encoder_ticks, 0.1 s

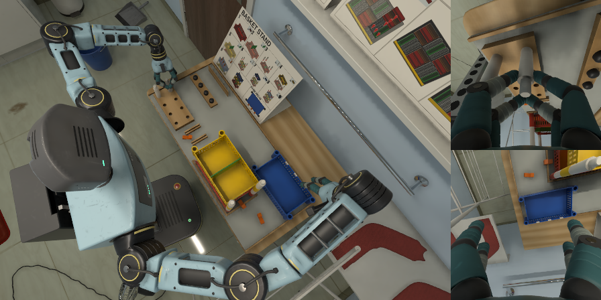R joints 114 33 -93 52 -80 110 110, 574 -286 369, 0 0 -100, 0 100 0, 112, tips 19 -66 131, 19 66 131, -19 66 131, -19 -66 131. L joints 77 106 -93 112 -70 75 -5, 311 421 102, -4 -37 -93, 100 -10 0, 15, tips 18 15 130, 19 -16 131, -19 -5 127, -19 5 127. Torso joints 755. Base. Camera 271 -231 1066, 16 27 -95, 92 -39 4
3342,2418,994,2636,1134,3303,3304,112,19,-66,131,19,66,131,-19,66,131,-19,-66,131,2927,3252,985,3324,1250,2899,1991,15,18,15,130,19,-16,131,-19,-5,127,-19,5,127,755,0,0,2048

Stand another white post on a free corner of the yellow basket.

3342,2419,994,2637,1134,3303,3305,112,19,-66,131,19,66,131,-19,66,131,-19,-66,131,2954,3261,994,3333,1253,2932,2004,0,18,0,124,19,9,119,-19,8,120,-19,-9,120,755,0,0,2048
